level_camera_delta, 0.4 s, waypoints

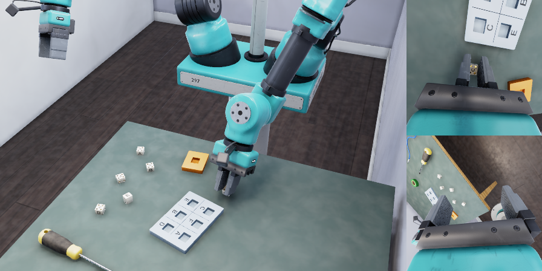R -388 529 1042, -12 86 -49, -55 36 75, 94. L 53 741 773, -25 90 -35, -82 0 58, 17. Camera 778, 0 61 80, 100 0 0

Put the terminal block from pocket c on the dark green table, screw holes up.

R500500500 L500502500500500500483
